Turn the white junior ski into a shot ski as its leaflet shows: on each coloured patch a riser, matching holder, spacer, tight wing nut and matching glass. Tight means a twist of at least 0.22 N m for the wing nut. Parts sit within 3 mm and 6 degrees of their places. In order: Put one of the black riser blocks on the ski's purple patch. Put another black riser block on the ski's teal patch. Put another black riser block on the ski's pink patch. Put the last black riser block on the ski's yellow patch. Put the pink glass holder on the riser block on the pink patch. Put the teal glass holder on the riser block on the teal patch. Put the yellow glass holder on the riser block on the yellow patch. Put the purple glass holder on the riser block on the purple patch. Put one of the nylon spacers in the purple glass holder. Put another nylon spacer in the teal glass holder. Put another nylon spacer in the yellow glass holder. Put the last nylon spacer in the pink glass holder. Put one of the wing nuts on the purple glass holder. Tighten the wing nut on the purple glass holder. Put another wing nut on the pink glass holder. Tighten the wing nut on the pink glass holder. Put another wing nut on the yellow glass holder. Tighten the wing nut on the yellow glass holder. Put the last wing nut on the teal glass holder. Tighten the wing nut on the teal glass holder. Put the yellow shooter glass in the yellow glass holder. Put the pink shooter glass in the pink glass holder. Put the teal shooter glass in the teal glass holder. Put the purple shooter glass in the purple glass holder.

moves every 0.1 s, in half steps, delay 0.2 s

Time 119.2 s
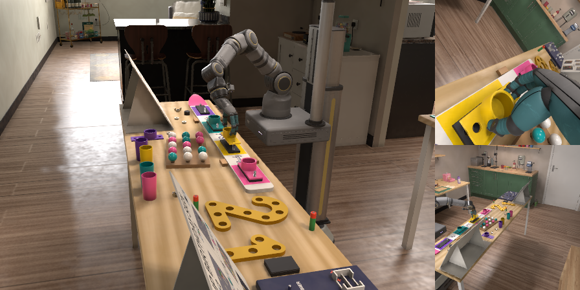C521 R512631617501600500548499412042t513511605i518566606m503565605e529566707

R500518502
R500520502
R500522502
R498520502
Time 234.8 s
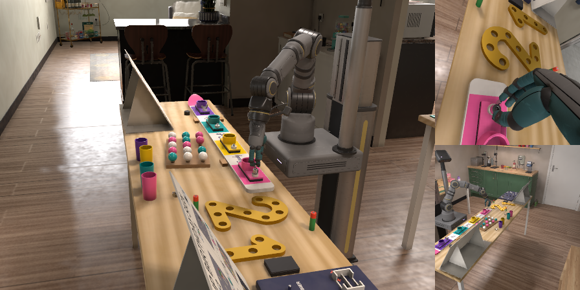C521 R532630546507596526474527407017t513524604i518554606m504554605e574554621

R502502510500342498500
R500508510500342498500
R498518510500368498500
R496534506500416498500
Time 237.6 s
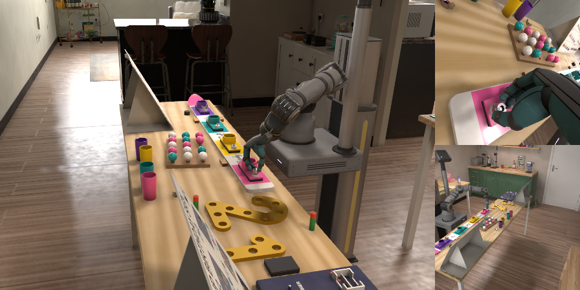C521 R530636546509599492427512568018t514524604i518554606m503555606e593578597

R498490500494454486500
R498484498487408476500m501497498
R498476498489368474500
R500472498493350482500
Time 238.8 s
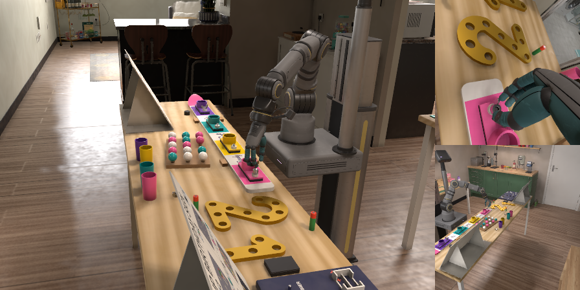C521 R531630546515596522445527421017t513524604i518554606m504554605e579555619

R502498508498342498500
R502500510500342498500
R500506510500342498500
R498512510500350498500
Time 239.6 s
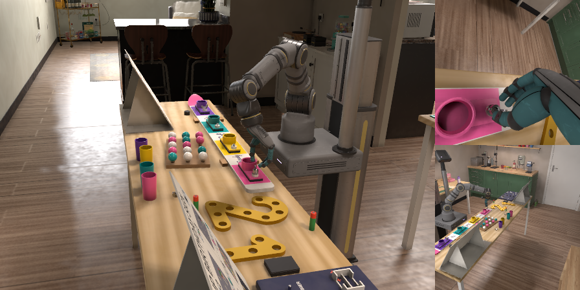C521 R531632547476596511586526457017t513524604i518554606m504554605e562562613

R500506494500636500500
R498500494500652500500
R496498494500656500500
R496498494500658500500m499500500
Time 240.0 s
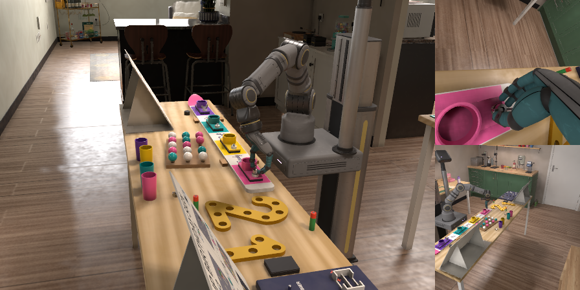C521 R531636547482597518569526433018t512524604i518554606m504554605e564561614

R494498496500658500500e566482510
R492498496498660500500t502501500
R492498498498658502500
R490498500500660502500t503501500m500499500
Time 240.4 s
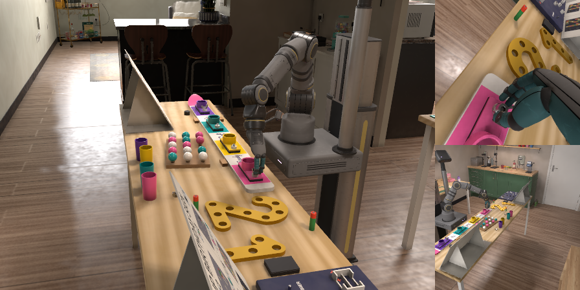C521 R532636546503596527492527404018t511523604i518554606m503555605e573556618

R490498502500658502500e585540451
R490498504500660502500
R492498504500658504500m500498500
R494496506502658508500
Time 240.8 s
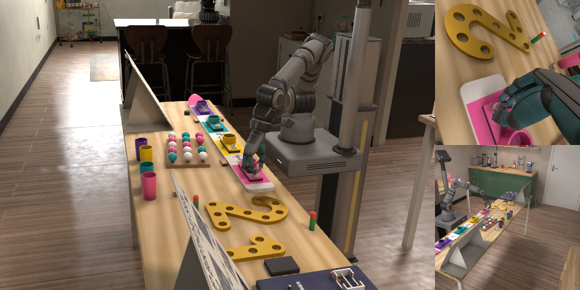C521 R531636546523596515421528445018t513524604i518554606m503556605e585558614

R496496506507656520500
R500496506513646528500t501501501
R502496504513606526500
Rt500501500m500497499
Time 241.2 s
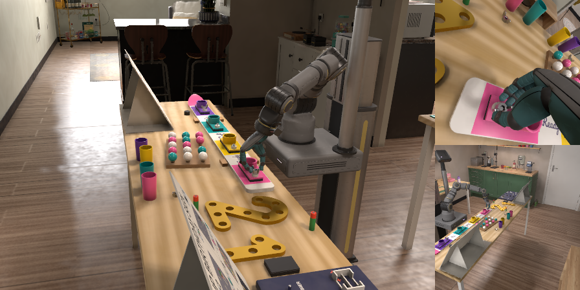C521 R530636546524597494407524527018t513524604i518554606m503556606e594570603

hold
hold
hold
Rt499500500m500496498
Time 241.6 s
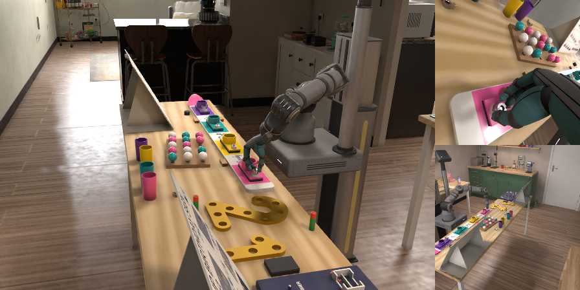C521 R530636546509599492427512567018t513524605i518554606m503556606e594579597

R498494502496476492500
R498488500489430480500e507448538
R498480498487386474500
R500474498491356478500
R502472498496346488500
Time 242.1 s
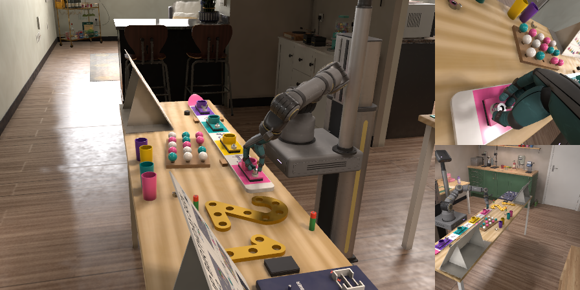C521 R530635546513599491421516559017t513524605i518554606m503554605e594577599

R504476498498342496500m500502501
R506484498500342500500
R506490500498342500500
R508494502498344500500e431466544
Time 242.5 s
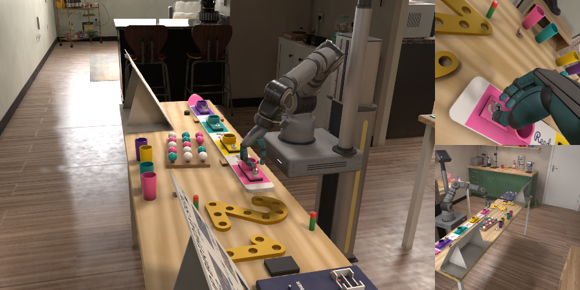C521 R531631545526596505405527482016t513524605i518554606m503552604e590562611

R506496504498344500500m500501500
R506496504498342500500
R504498506498342500500
R502498508498342498500
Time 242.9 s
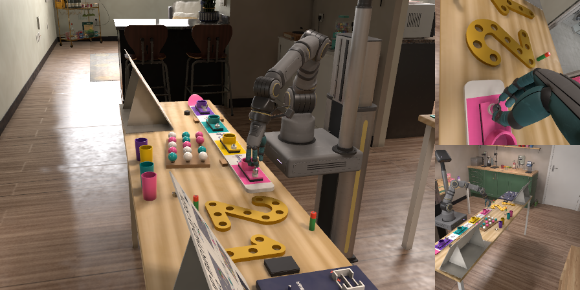C521 R532630546513596523454527415017t513524605i518554606m503554605e579555619

R502500508500342498500e445530470
R500502510500342498500e449540460
R500508510500342498500e453546453
R498520510500368498500
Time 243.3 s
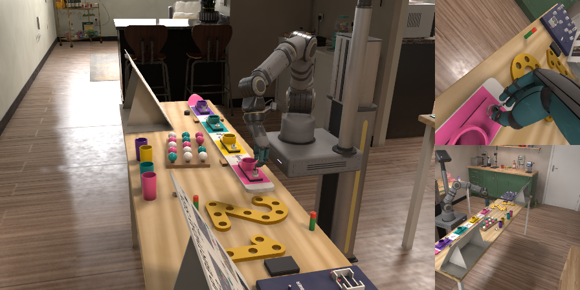C521 R532630547489596524536526411018t513524605i518554606m503555605e569557618

R496534508500416498500
R498538502500488498500
R498528498500562498500
R500512496500616500500
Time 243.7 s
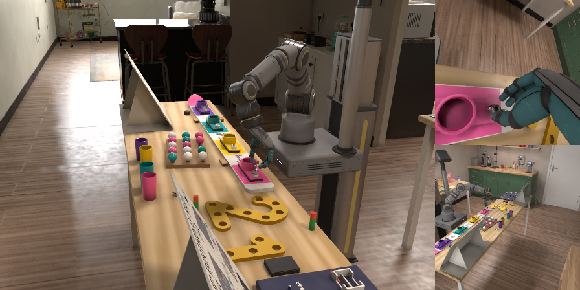C521 R531633547476597510588526461018t513524605i518554606m503555605e563563612

R500502494500646500500e547462533
R498498494500656500500
R496498494500658500500
R494498496500658500500t502501500m500499500
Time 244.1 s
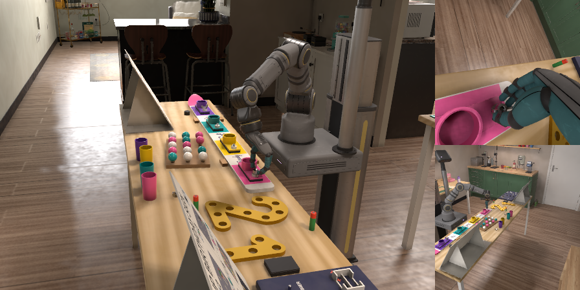C521 R531636547483596520561526426018t512524605i518554606m503555605e566560614

R494498496498658500500e568488504
R492498498498658500500
R492498498498658502500t503501500
R490498500500658502500t503501499m500498500e587538457
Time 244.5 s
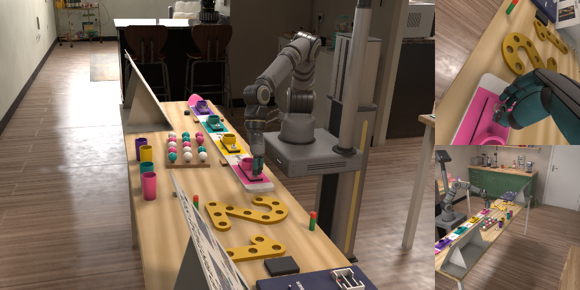C521 R531636546506596527482527406018t511524605i518554606m503556605e575556618

R490498502500660502500e586556443
R492496504500660504500
R494496506502660506500m500498499
R496496506504658512500
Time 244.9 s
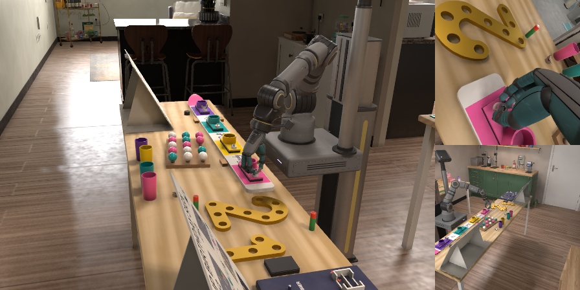C521 R531636546524596512415527454018t513524604i518554606m503556606e588561612

R498496506511654524500m500497499
R500496506513626528500t501500500
R502498504513580522500
hold
